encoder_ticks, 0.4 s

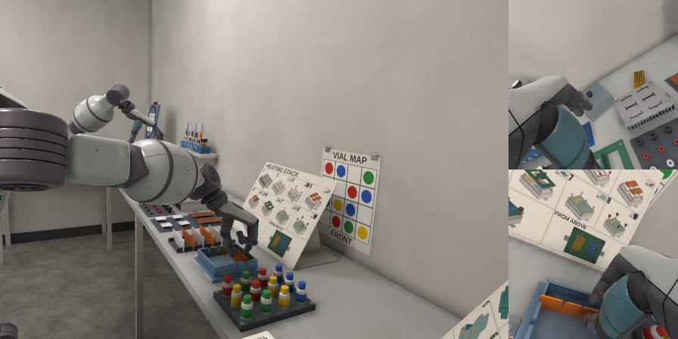R joints -5 114 33 109 68 -51 67, 771 -461 56, 5 2 -100, 95 -31 4, 8, tips 22 37 153, 24 77 156, 9 55 89. L joints 125 62 -53 110 75 -97 41, 715 339 288, 0 0 -100, -100 0 0, 119, tips 22 14 152, 30 -130 154, 6 -130 154. Torso joints 283. Base. Camera 268 -1270 458, 55 82 -16, 84 -55 5
1993,3343,2420,3283,2819,1465,2808,8,22,37,153,24,77,156,9,55,89,3473,2758,1440,3297,2903,940,2515,119,22,14,152,30,-130,154,6,-130,154,283,0,0,2048

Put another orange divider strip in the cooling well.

2006,3349,2425,3292,2825,1451,2814,2,21,41,153,24,75,155,9,54,92,3473,2758,1440,3298,2903,940,2515,119,22,14,152,30,-130,154,6,-130,154,283,0,0,2048
